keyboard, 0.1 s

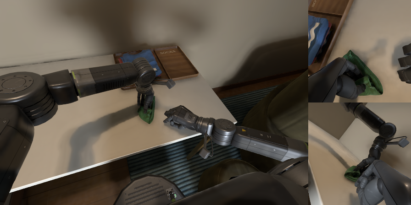R 80 507 282, -52 80 30, -69 -60 40, 0, tips 21 44 81, 18 48 125, 6 44 74, -10 40 66, -22 39 60. L -10 514 344, -12 88 -47, -21 -48 -85, 9, tips 15 -35 124, 21 -58 126, 3 -59 126, -13 -58 122, -28 -60 109. Base. Head -17 49. Camera 1325, 4 80 60, 100 -5 0

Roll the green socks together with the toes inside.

R> s1 L> w1 i2 l1 z4
